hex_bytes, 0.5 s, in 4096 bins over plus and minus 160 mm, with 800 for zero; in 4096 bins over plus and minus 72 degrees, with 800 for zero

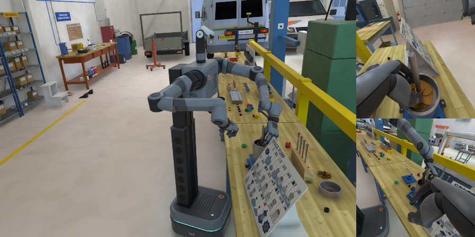R 217 651 1295, -17 91 38, 91 0 41, 24, tips 17 26 124, 25 67 125, 6 67 125, -13 40 66. L 456 762 1388, -45 89 2, -12 -8 99, 7, tips 17 -29 123, 25 -61 125, 6 -45 63, -14 -43 56. Base. Camera 933, -3 38 92, 100 7 0

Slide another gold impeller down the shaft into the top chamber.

800800800800800800BF28008008008008008008008008008008008007C77FD86F800800800E787E588181A80D783824800800800800800800800800800
